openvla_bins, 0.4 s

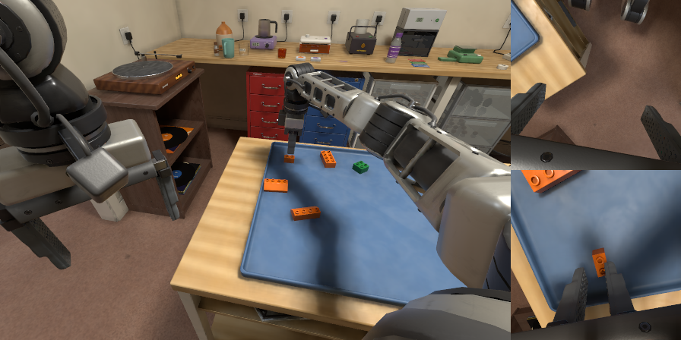R 110 -69 710, 0 78 62, -18 61 -77, 21. L -159 71 275, 0 78 62, -84 34 -43, 110. Base. Camera 1224, 0 -78 -62

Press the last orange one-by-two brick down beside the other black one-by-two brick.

130 128 128 128 128 128 50 128 128 129 128 128 128 255 128 128 133
